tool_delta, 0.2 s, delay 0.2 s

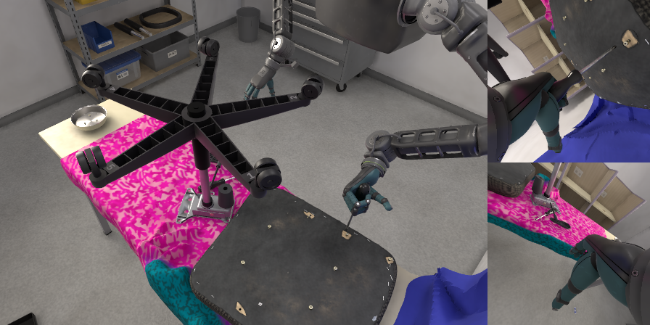R 72 886 1224, 0 100 0, -81 0 -59, 96, tips 15 -12 123, 21 106 124, 4 106 125, -13 107 122. L 315 777 551, 14 19 -97, 97 -22 10, 26, tips -23 6 113, 20 -36 72, 5 -34 70, -9 -28 66. Base. Camera 1023, 0 71 70, 100 0 0

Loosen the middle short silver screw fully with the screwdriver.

R500500500500500500500t500500500i500500500m500500500r500500500 L506508514504500501499t500500500i500500499m500500497r500500496 B500500500
